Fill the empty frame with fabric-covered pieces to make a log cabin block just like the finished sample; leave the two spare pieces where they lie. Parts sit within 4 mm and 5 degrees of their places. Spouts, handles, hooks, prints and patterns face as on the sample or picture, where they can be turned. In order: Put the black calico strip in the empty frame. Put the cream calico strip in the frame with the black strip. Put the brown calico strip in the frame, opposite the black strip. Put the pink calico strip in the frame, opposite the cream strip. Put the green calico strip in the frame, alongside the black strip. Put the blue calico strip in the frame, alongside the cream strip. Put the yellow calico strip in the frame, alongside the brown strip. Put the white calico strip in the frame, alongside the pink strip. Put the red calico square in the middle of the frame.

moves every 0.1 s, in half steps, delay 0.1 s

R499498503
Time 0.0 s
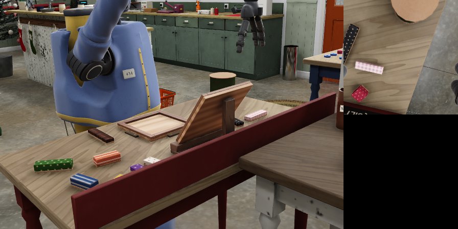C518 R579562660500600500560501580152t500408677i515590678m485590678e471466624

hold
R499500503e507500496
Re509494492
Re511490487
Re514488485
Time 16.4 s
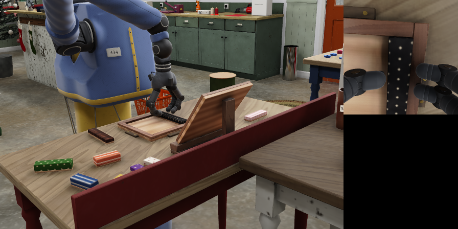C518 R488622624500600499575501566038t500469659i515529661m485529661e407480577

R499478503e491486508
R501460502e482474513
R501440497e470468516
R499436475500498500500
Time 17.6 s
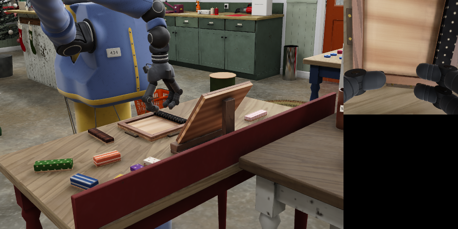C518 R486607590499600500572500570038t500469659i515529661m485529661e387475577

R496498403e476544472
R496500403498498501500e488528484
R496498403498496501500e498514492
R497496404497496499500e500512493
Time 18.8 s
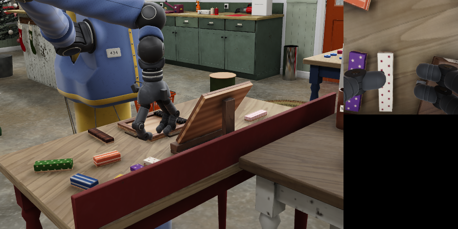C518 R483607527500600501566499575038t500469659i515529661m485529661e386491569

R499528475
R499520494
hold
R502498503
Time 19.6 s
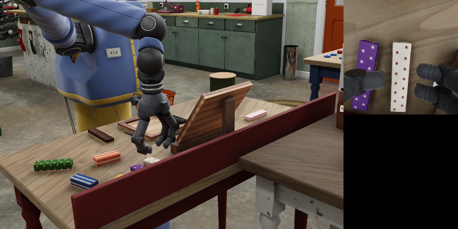C518 R483614517500600500564500577038t500469659i515529661m485529661e389494567

R515540494e521550481
R514538496498500501500e521538488
R507528500
R502514503
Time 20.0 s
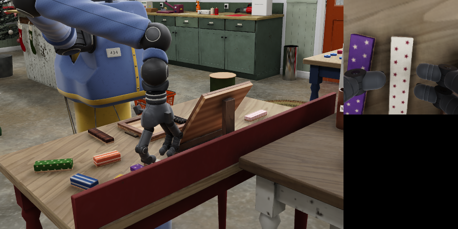C518 R486622516500600500564500577038t500469659i515529661m485529661e392502564

R500504504
hold
hold
hold
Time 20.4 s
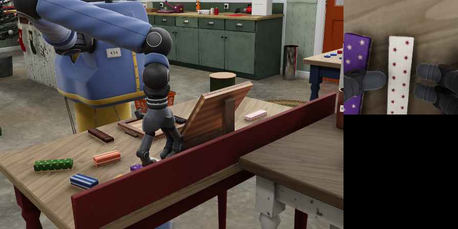C518 R486624516500600500564500577038t500469659i515529661m485529661e392504564

Rt500507500i500494500m500494500
hold
Rt500506500
Rt500498500i500494500m500494500
Ri500494500m500494500
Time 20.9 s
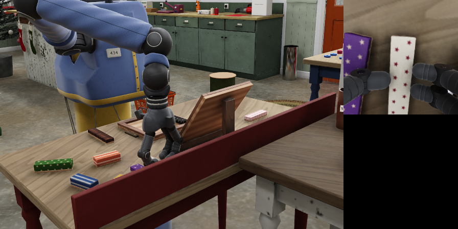C518 R486624516500600500564500577026t500476659i515524661m485524661e392504564

Ri500494500m500494500
Ri500494500m500494500
Ri500494500m500494500
Rt500504499i500499499m500498499
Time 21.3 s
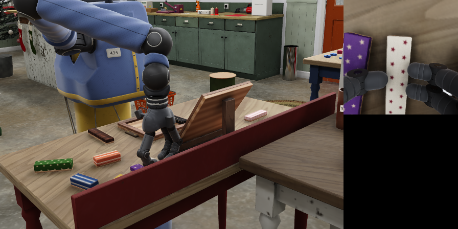C518 R486624516500600500564500577024t500471659i515517661m485517661e392504564

Rt500509497i500497497m500497497
Rt500512495i500495496m500495496
Rt500512495i500492496m500492496
Rt500512495i500490496m500490496
Rm500490495
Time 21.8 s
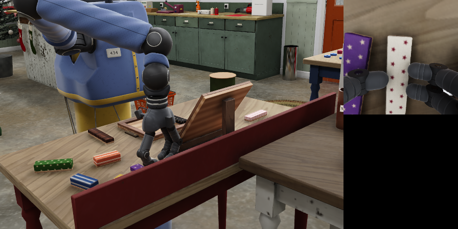C518 R486624516500600500564501577023t500472659i515518661m485518661e392503564

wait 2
Rt500506498i500495498m500495498
Rt500500499i500499500m500499500
Rt500498500i500502500m500502500
Rt500497500i500503500m500503500
Rt500496500i500505500m500505500
Rt500494500i500511500m500511500
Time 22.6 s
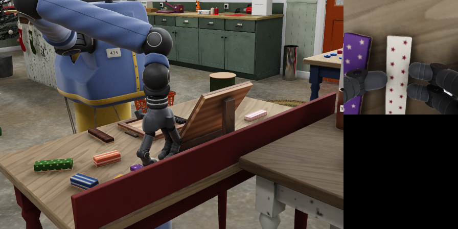C518 R486624516500600500564500577026t500471659i515519661m485519661e392504564

Rt500498499i500509499m500509499
Rt500501499
hold
Rt500502500
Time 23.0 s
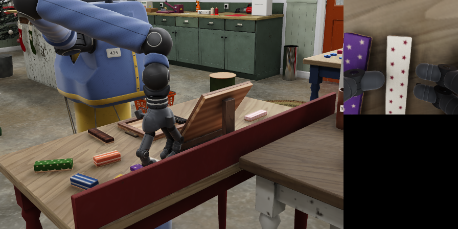C518 R486624516500600500564500577039t500468658i515529660m485529660e392504564

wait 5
R499496503
hold
hold
hold
R499498503
hold
R500498504
hold
hold
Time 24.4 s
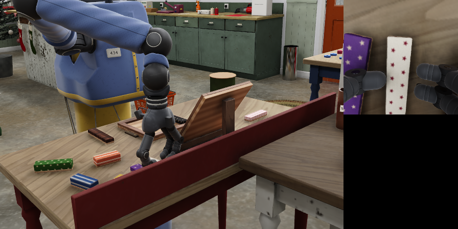C518 R486624516500600500564500577038t500469658i515529660m485529660e392504564

hold
R500498500t500505500i500495500m500495500
R499498498
Ri500495500m500495500
Rt500503500i500495500m500495500
Ri500495500m500495500
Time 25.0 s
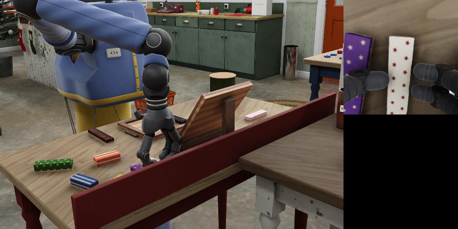C518 R486625515500600500564500577029t500474658i515525660m485525660e392504564

Rt500502500i500495500m500495500
Rt500499500i500499500m500499500
Rt500502498i500498498m500498498
hold
Rt500504498i500497499m500497499
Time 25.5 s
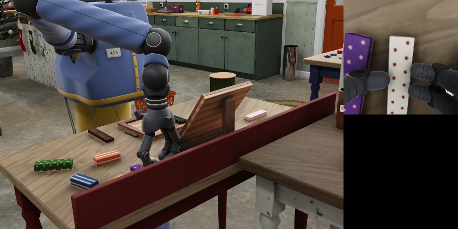C518 R486624515500600500564500577025t500474659i515521661m485521661e392504564

hold
Rt500505499
Rt500505498i500496499m500496499
Rt500506498
hold
R499496503t500507497i500495498m500495498
R499494503
R499490503t500508496i500493497m500493497
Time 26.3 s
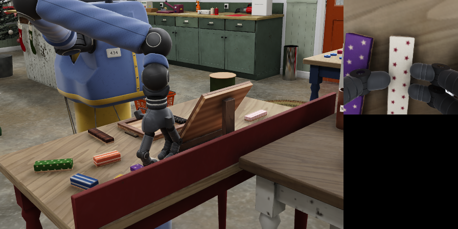C518 R486624515500600500564500577024t500475659i515521660m485521660e392504564

R502482503500498500500
R502464503500492500500
R500444504500484500500t500510495i500492497m500492497
R500420507500476500500
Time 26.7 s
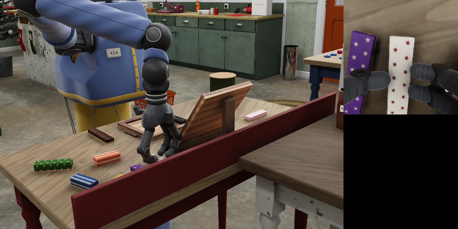C518 R486619515500600500561500579024t500475659i515521660m485521660e392502564

R495408515500472500500e499448522
R486426543500470500500e479450519
R474454574500468500500e457462514
R465480590501468502500e445476509
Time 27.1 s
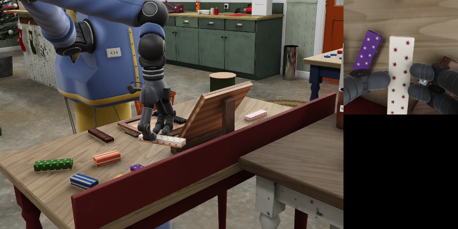C518 R484603522500600499542500591024t500475659i515521660m485521661e388491569

R463492594501470502500e446486507
R464498596500470500500e446490507
R466498599502470499500e449490507
R466498599503468501500
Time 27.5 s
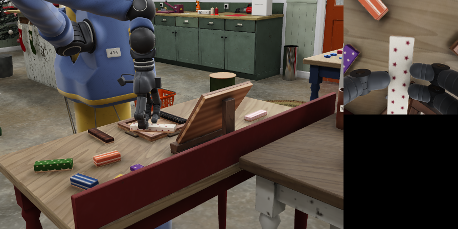C518 R477602539500600499523501597024t500475659i515521660m485521661e375485571

R465496598503468501500
R463498599503470501500e457496507
R463498599501470502500e461492509
R469498600501470502500e467494508
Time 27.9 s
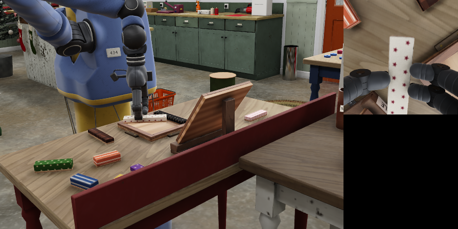C518 R468602562500600499497501600024t500475659i515521660m485521661e364483573

R473498600503470501500e475494508
R480498600503468501500e484492507
R487498603503468501500e494492506
R492498605503470501500e503492505
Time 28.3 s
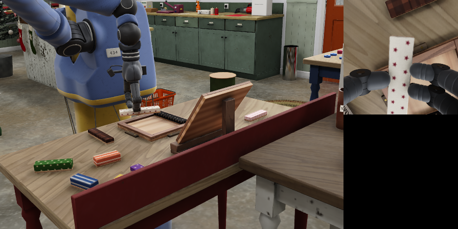C518 R462602583500600499473501596024t500475659i515521660m485521661e359480576

R492498605503470501500e509490504
R494506604502468499500e515492502
R495516596502468499500
R496536568503470501500
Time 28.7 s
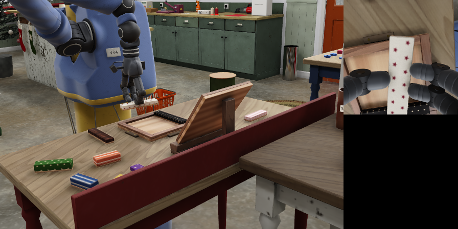C518 R460603603500600499454501589024t500475659i515521660m485521661e361476578

R498552536503472501500
R501548513503478501500
R500532507500484500500
R500514504
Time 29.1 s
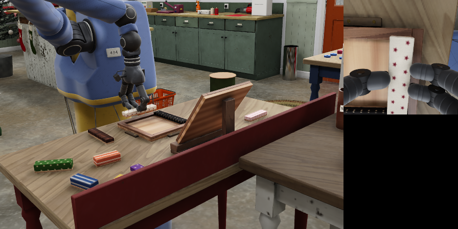C518 R459612612500600500437500578024t500475659i515521660m485521661e368480575

R500502504500498500500e495504499
Re494500501
hold
hold
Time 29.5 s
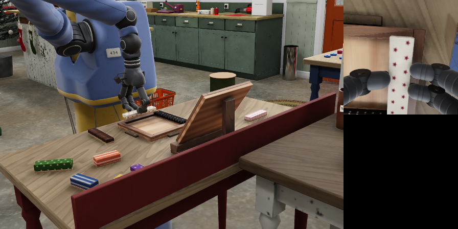C518 R459614612500600500434500575024t500475659i515521660m485521661e369481574

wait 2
R502498503
hold
R501498502
hold
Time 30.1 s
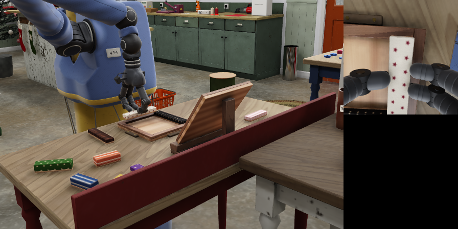C518 R460614612500600500434500575024t500475659i515521660m485521661e369481574

hold
R500500504
R504504507
R505506509
R507506508
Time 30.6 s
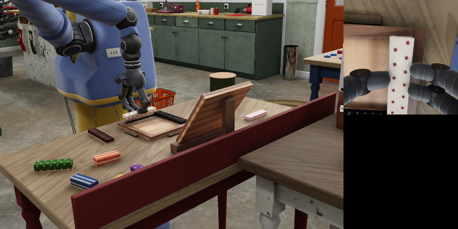C518 R460615612500600500434500575024t500475659i515521660m485521661e370481574

R504506507
R502506503
R499508503t500511494
R503508505
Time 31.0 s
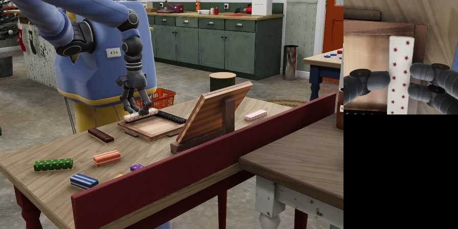C518 R461617613500600500434500576024t500475659i515521660m485521661e372482573

R505506509
R506506506
R502508503
R498508504
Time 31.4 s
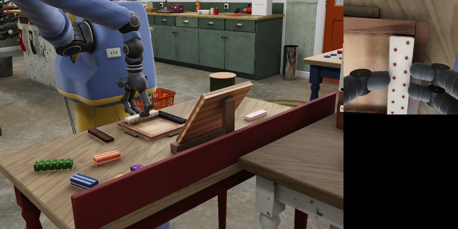C518 R461619614500600500434500576024t500475659i515521661m485521661e374483572

R496508505
R494506506
R496504505
R499502503
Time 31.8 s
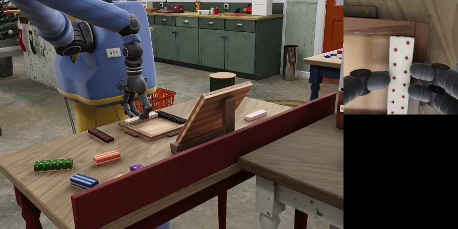C518 R461621614500600500434500576024t500475659i515521661m485521661e374485572

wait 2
R499500503t500506497i500496498m500496498
Rt500501500i500499500m500499500
Rt500498500i500502500m500502500
Rt500497500i500503500m500503500
Rt500495500i500505500m500505500
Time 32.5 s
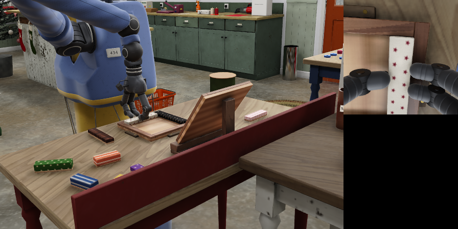C518 R460622614500600500434500576024t500474659i515521660m485521661e374485571

Rt500493500i500508500m500508500
Rt500497500i500506500m500506500
hold
hold
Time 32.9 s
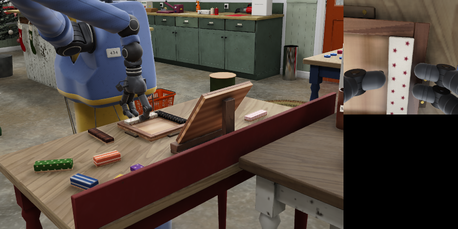C518 R460622614500600500434500575037t500468659i515528661m485528661e374485571

hold
R501490502
R501478502t500501499e485488506
R498466501500494500500e478482511
R497460499500486500500e472480512
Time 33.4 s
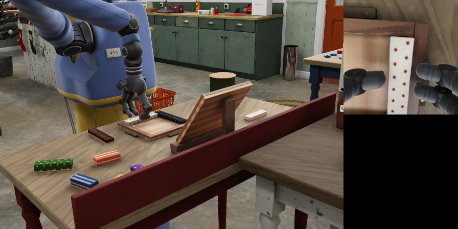C518 R460621614500600500434500575038t500469659i515529661m485529661e373484572

R493462492500476500500
R488468484500470500500
R484476477500466500500
R479486473500464500500
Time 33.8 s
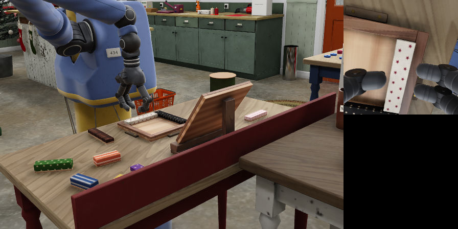C518 R459613612500600500423500564037t500470658i515529661m485529661e367480575

R478492471500464500500e457506502
R477496469500464500500e460506503
R477498469498464501500
R477498469498464501500
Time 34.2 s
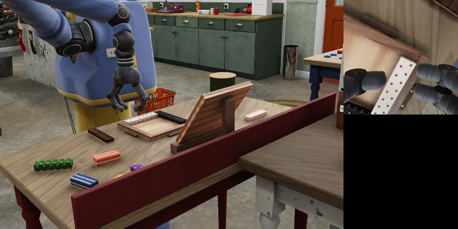C518 R455611606501600501410500544037t500470658i515529661m485529661e358481576

R477496469498464501500
R475496470500464500500e454540490
R476498472500464500500e455546487
R477500469498464501500e461532493
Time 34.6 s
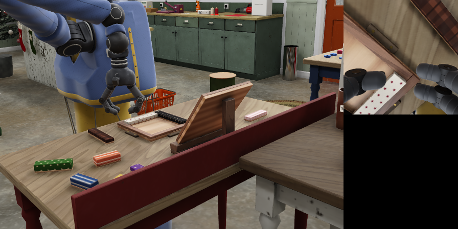C518 R449611598500600501401500514037t500470658i515529661m485529661e349485575

R479498468498464501500e465516500
R478496471498464501500
R476496472498464501500
R475498470498464501500
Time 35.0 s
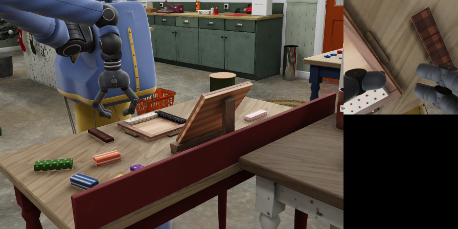C518 R444611590500600501401500486037t500470658i515529661m485529661e342489575

R477500469500464500500
R477498469500464500500e468512505
R477500469497464499500e472508507
R478502471497464499500
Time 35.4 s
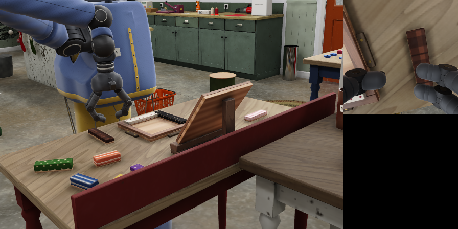C518 R439611584500600501407500463037t500470658i515529661m485529661e335492576

R479508473498468501500
R481512476498478501500
R489510486500488500500
R497504495
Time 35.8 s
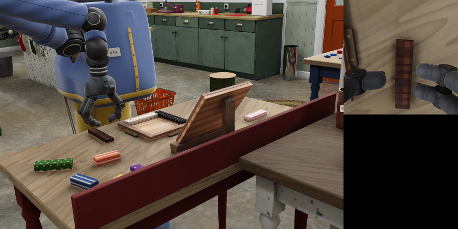C518 R434613576500600500420500440037t500470658i515529661m485529661e331494576

R501498502
hold
hold
hold
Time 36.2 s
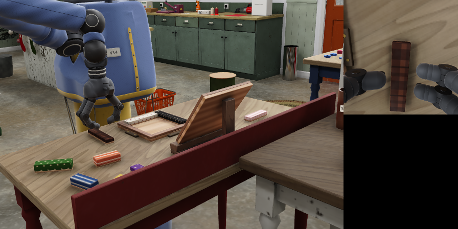C518 R433614576500600501421500438037t500470658i515529661m485529661e330495576

R495512508
R491528512
R491538512e496520493
R493538511
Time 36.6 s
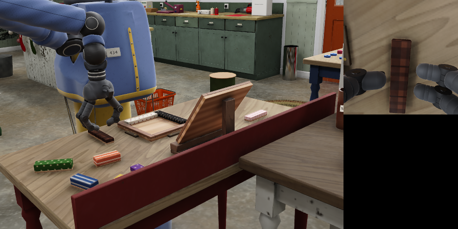C518 R432616576500600501421500438037t500470658i515529661m485529661e330497576

R496528509
R500516504
hold
R499500503
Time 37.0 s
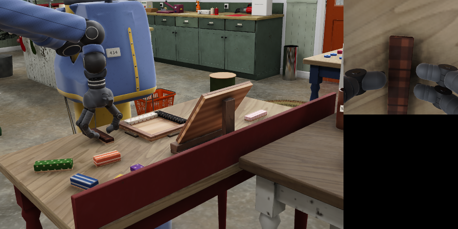C518 R431624578500600501421500438037t500470658i515529661m485529661e330499574

hold
hold
R501496502498500501500t500504500i500495499m500495499
Rt500505500m500494499
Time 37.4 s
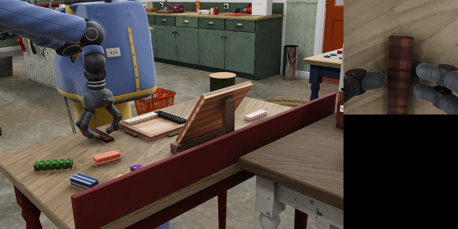C518 R431624578500600501421500438037t500470658i515529661m485529661e330500574

Ri500495500
Rt500503500i500495500m500495500
Ri500495500m500495500
Rt500502500i500495500m500495500
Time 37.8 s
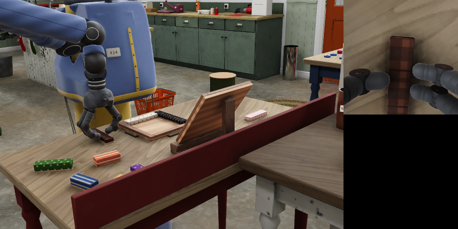C518 R431624578499600500421499438027t500474658i515524660m485523660e331499574

Rt500498500i500499500m500499500
Rt500502499i500498499m500498499
Rt500506497i500496497m500496497
Rt500508497i500494497m500494497
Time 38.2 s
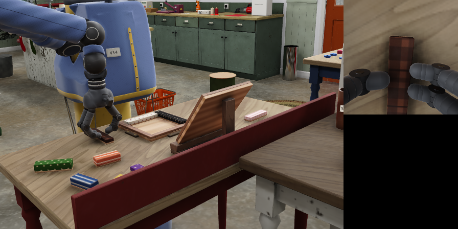C518 R431624578499600500421499438024t500474658i515521660m485521660e331499574

Ri500493497m500493497
Rt500509496
Rm500492497
Rt500510496i500492497
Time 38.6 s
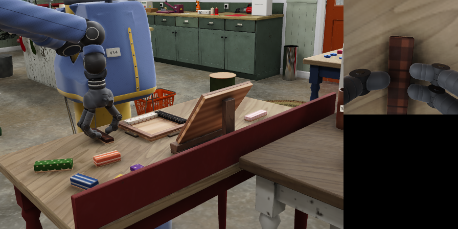C518 R431624578499600500421499438024t500474659i515521660m485521660e331499574

hold
hold
R500492504
R500482504
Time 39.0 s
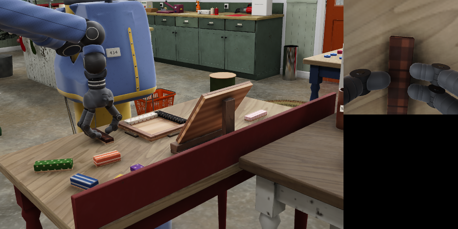C518 R431624578499600500421500438024t500475659i515521660m485521660e330499574

R502464503500498500500
R507448503
R523440507500498500500e506470510
R540444513e529462506
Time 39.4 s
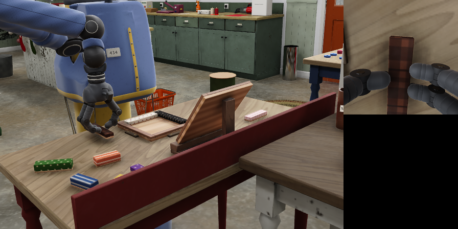C518 R432617578500600500422500438024t500475659i515520660m485520660e329497576

R563462516500498500500e555466495
R574484519500498500500e573476487
R578496518500498500500e579484483
R578496518500498500500e577488484
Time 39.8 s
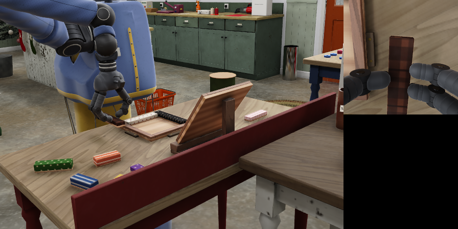C518 R444610581499600500423500437024t500475659i515520660m485520660e341489575

R577498519502498499500e576490487
R578498521501498497500
R572504520499498498500
R563510516499498498500
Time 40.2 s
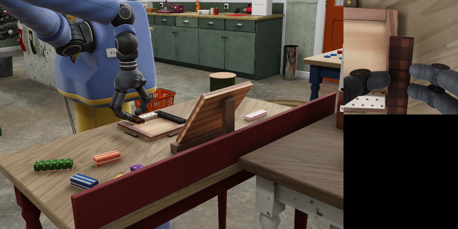C518 R461610585499600501424500436024t500475659i515520660m485520660e360485573

R544516511
R523518507502498499500
R510508506t500510494
hold
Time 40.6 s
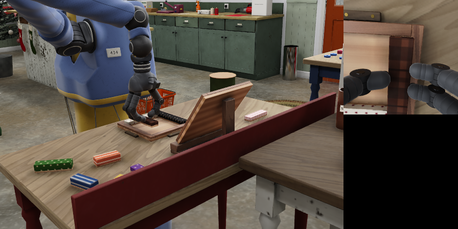C518 R470613587499600500424500435024t500475659i515520660m485520660e371486571

R499496503499500498500
hold
R501498502
R500502504
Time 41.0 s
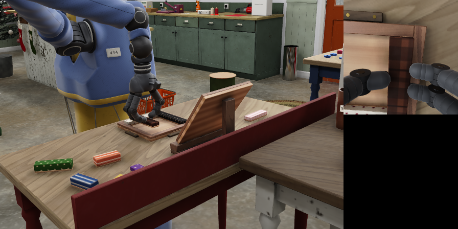C518 R471614587500600501425501434024t500475659i515521660m485520660e371487571

R499506505
R498508504
R498508501e499504498
R499508503
